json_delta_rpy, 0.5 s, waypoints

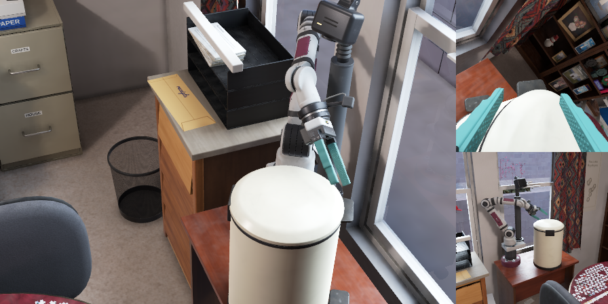R 50 288 293, -3 81 -58, 66 45 60, 80. Camera 696 1220 1224, -30 -73 -61, -93 37 1

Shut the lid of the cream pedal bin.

{"arm": {"position": {"x": 78.6, "y": -22.8, "z": 37.3}, "rotation": {"roll": -18.0, "pitch": 2.1, "yaw": 6.6}}}
